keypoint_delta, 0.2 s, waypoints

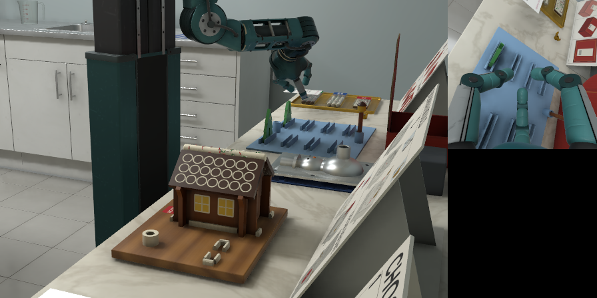R 220 298 1595, 37 69 62, 91 -13 -40, 32, tips 0 -24 152, 21 12 152, -21 12 152. Base. Camera 1234, 1 29 96, 100 -2 0

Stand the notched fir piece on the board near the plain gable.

R498504553473523482487511504t500500500i500500500m501499500 B500500500
